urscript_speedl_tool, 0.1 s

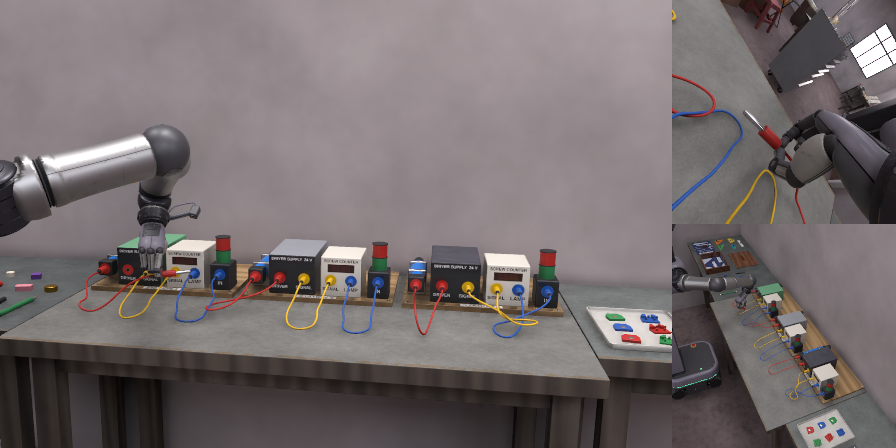R -362 386 1379, 0 100 1, 11 1 -99, 0, tips 14 31 90, 16 44 92, 6 38 52, -8 36 47. Base. Camera 469, 0 19 98, 100 -1 0

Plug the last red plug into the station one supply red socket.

speedl(in_tool([-0.130, -0.150, 0.012, -0.01, 0.01, -1.51]), a=5)
rq_move(255)
set_thumb([0.000, 0.000, 0.000])
set_index([0.000, 0.000, 0.000])
set_middle([0.000, 0.000, 0.000])
set_ring([0.000, 0.000, 0.000])
set_base([0.000, 0.000, 0.00])
